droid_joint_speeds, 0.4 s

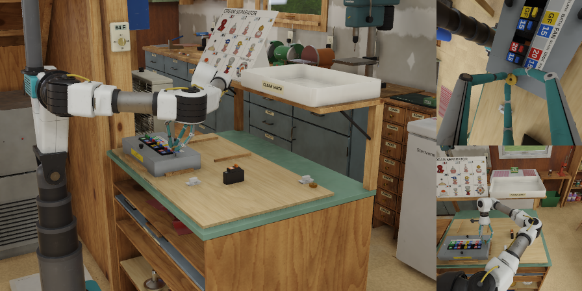R joints 87 39 -85 90 -71 103 -114, 436 -103 981, -41 8 -91, 89 -19 -42, 19, tips 0 -11 196, 17 5 198, -18 6 198. Torso joints 347. Base. Camera -300 -1802 1558, 46 84 -30, 88 -48 -1

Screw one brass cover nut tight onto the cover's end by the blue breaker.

[-0.04, 0.00, -0.01, 0.00, -0.03, -0.03, -0.02, 0.98, 0.000, 0.000, 0.000, 0.000, 0.000, 0.000, 0.000, 0.000, 0.000, 0.000, 0.000, 0.000, 0.000]
